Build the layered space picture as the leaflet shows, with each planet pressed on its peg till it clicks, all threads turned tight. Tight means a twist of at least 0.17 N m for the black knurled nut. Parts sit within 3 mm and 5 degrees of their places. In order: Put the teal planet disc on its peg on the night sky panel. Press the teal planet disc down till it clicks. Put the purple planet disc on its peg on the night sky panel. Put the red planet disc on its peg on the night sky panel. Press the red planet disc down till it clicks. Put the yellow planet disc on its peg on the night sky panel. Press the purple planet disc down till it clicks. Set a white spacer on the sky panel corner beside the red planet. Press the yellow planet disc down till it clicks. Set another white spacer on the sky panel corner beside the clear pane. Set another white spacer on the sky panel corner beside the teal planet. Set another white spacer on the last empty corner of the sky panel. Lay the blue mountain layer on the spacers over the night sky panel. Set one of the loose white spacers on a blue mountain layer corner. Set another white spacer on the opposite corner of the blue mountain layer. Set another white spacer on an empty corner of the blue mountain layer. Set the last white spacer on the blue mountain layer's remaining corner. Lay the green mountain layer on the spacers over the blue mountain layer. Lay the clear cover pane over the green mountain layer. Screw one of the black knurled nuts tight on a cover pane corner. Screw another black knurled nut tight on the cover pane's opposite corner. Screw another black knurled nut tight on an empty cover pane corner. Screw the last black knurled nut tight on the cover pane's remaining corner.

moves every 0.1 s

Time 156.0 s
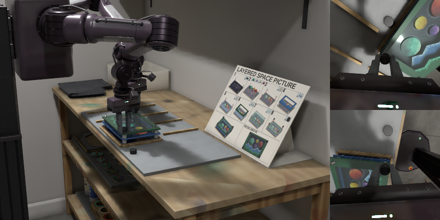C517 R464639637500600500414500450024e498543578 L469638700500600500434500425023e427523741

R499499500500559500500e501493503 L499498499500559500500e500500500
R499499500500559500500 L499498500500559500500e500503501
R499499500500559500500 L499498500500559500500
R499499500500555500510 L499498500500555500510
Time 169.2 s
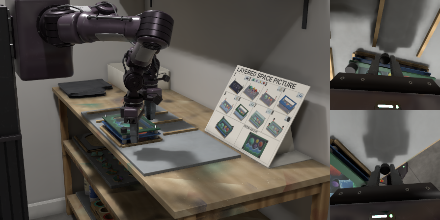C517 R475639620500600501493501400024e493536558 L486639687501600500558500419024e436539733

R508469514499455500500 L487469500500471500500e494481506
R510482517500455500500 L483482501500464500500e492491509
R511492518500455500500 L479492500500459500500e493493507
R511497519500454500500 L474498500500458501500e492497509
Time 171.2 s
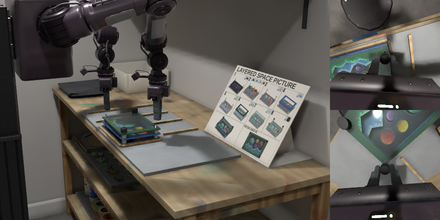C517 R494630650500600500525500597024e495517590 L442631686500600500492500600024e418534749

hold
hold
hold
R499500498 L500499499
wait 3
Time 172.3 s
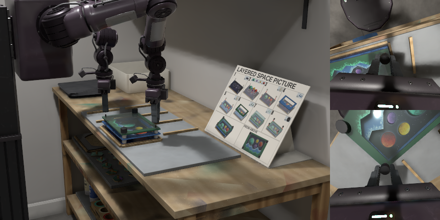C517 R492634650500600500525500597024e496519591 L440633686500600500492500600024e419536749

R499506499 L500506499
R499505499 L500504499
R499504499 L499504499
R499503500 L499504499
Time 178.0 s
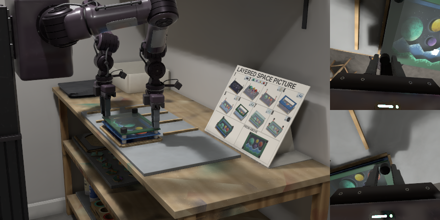C517 R492638650500600500533500406031e497525590 L441638686500600500562500421031e419540749

R499499500500441500500e499495506 L499500500500441500500e499508501
R499499499500442500500e501502499 L498500500501441500500e503500499
R499499499500442500500e500501501 L499499499500442500500e502495498
R500500499500442500500e500501501 L500499499500442500500
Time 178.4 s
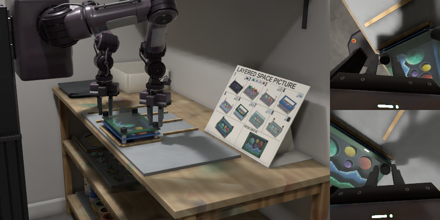C517 R492638650500600500590500457031e497524591 L441638686500600500599500488031e419540749

R499500499500441500500 L499500500500441500500e498505500
R499499500500441500500e500500502 L499500500500441500500e501498499
R499499500500442500500e501503499 L499500499500442500500
R499500499500445500469e501503499 L499499499500445500469
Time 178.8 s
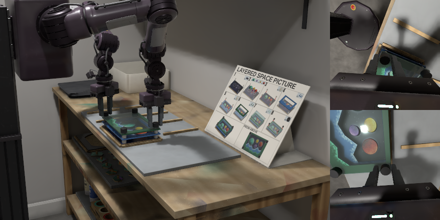C517 R492638650500600500585500552031e497523591 L441638686500600500564500577031e419541750

R500499499500460500500 L499499499500460500500
R499499499500482500500 L499500499500483500500
R499499500500516500500 L499500500500516500500
R499500500500545500500 L499499500500544500500e503491499
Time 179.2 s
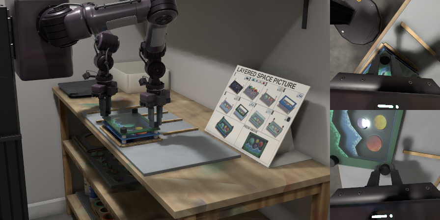C517 R492638651500600499583500556024e497524591 L441638686500600500560500580024e418542750

R499500499500557500500 L499499499501557500500
R499500499501559500500 L499499499500559500500e505489497
R499500499500559500500 L499499499500559500500
R499500499500558500500 L499499500500559500500
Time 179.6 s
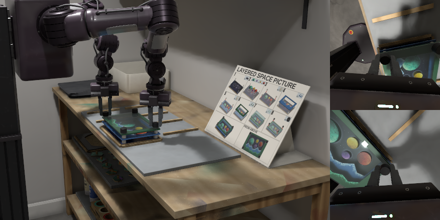C517 R492638651500600500595500470024e498531587 L441638686500600500600500502024e420538749

R499500499500559500500 L499499500500559500500e504490496
R498500499500559500500 L499499499500559500500
R498500499500559500500e501511496 L499499499500559500500
R498500499500558500500 L499499499500558500500
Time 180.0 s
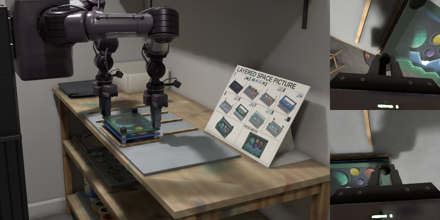C517 R492638650500600500536500407024e499537584 L440638686500600500564500423024e422533747

R498500500500558500500 L500499500500558500500
R498500500500559500500 L500499499500559500500e504488495
R498500500500559500500e500510501 L500499499500559500500
R498500501500558500500e500503503 L500499499500559500500
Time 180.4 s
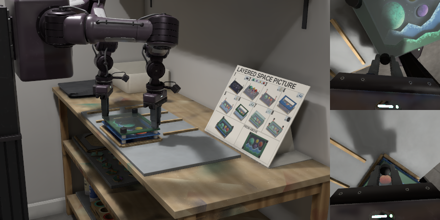C517 R492638650500600500449500414024e499542582 L440638686500600500480500402024e423528745

R498499501500558500500e500502503 L500499499500559500500
R498499501500559500500e500501503 L500499499500558500500e501497499
R498499501500559500500e500499504 L500499499500558500500
R498499501500558500500 L500499499499559500500e499498501
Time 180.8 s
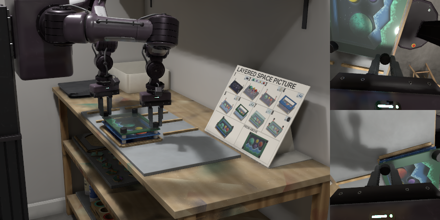C517 R492638650500600499401500486024e498542582 L440638686500600501411500455024e425525743

R498499501501558500500e500499502 L500499499499559500500e496504504
R499499501501559500500e500498501 L499499499500558500500
R499499501501559500500 L499499499500559500500e500501500
R499499500500556500510e500508499 L500499499500556500510e498504502
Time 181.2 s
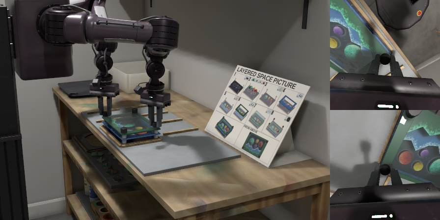C517 R492638650500600500420500560024e498544582 L440638686500600500405500532024e425525743

R499499500500539500507 L500499499500539500507
R499499500500521500500 L499499499500522500500
R499499500500509500500 L499498499500509500500
L499499500
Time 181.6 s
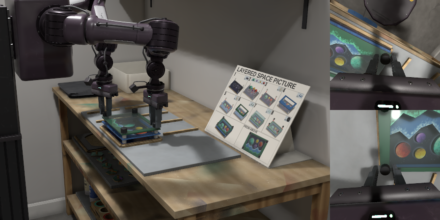C517 R492638650500600499450500587031e498545582 L441638686501600500425500566031e425525743

hold
hold
hold
hold
R499499499501476500500 L499499499500475500500
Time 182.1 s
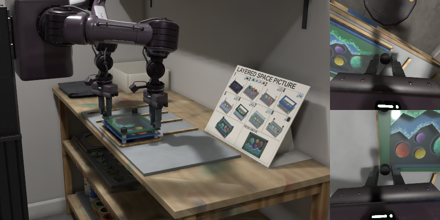C517 R492638651500600500446500584031e498545582 L441638686500600500422500562031e425525743

R499499499501451500500e501490504 L499499499500450500500
R499500499500442499500 L499500500500442500500
R499499500500441500500 L499500500500442500500
R499499500500441500500 L499499500500442500500
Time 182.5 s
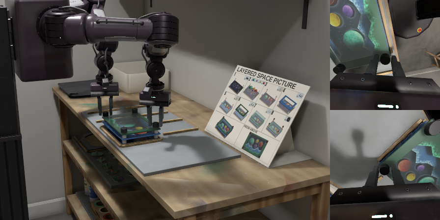C517 R492638651500600500401500512031e499541583 L441638686500600500402500479031e422530746

R499500500500441500500e500487506 L499499500500442500500e496509505
R499499499500441500500 L499500499500441500500
R499499499500442500500 L499500499501441499500
R499500499500442500500e499487507 L499500500501441500500e497510504
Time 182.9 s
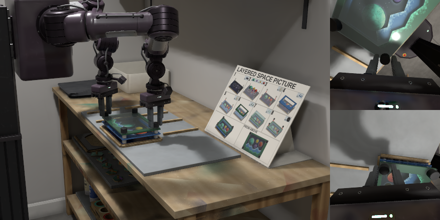C517 R492638650499600500429499430031e499536585 L440638686500600500455500411031e421535748

R499499500500441500500 L499499499500441500500
R499499500500441499500 L499499499500442499500
R499499499500441500500e498486509 L499500499500442499500e496508503
R500499500500442500500 L499500500500441500500
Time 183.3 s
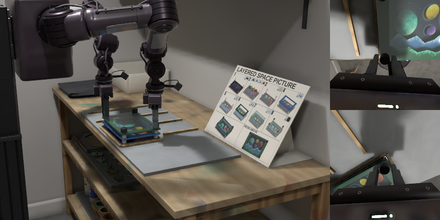C517 R492638650500600499500499400031e498529588 L441638686500600500531500405031e419539749

R499499500501442500500 L499499500500441500500
R499500499501441500500e497486508 L499499499500441500500e501499499
R499499499500441500500e498491507 L499500499500441500500e503494498
R499499499500442500500 L500499499500442500500
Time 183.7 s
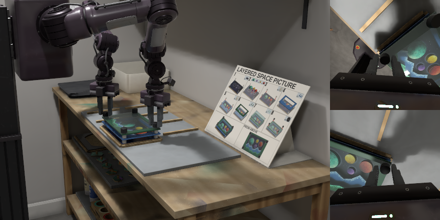C517 R492638650500600500584500446031e497524591 L440638686500600500597500477031e419540749

R499500499500441500500e500502501 L500499499500441500500e498504501
R500499500500441500500 L499500500500441500500e501498499
R500499500500442500500e501502500 L499500499500442500500e502499499
R499499500500441500500e501504500 L498499499500442500500
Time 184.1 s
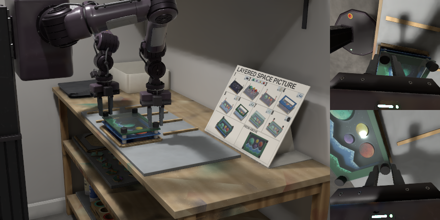C517 R492638651500600500595500533031e497523591 L441638686500600500579500561031e419541749

R499500498500444500469e501503499 L499500500500444500469e502499499
R499499499500461500500 L499500500500460500500e503492499
R499499500500483500500 L500499499500483500500
R499499500500515500500 L499499499500516500500
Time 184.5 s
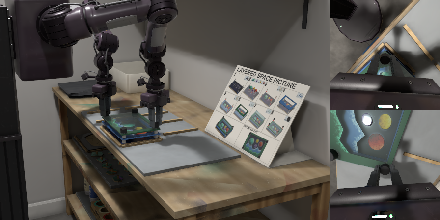C517 R492638650500600500572500570024e497523592 L441638686500600500546500589024e419540749

R499499499500544500500 L499499500500544500500
R499499499500557500500 L499499500500557500500e504490497
R499499500500559500500 L499499499500559500500
R499499500500559500500 L499499499500559500500
